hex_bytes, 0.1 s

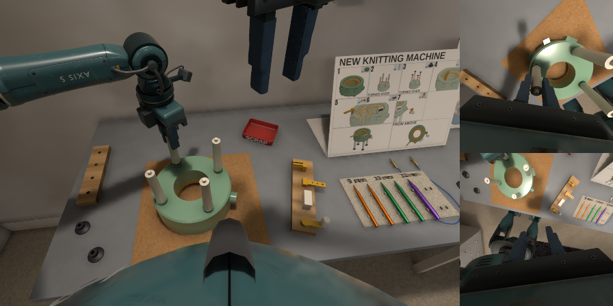R 53 131 233, 2 100 -2, 83 0 56, 38. L -143 387 377, 1 100 1, 69 0 -72, 22. Base. Head 0 49. Camera 554, 0 75 66, 100 0 0

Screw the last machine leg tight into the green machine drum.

800800800800800800A7B800800800800800800B07800800800800800
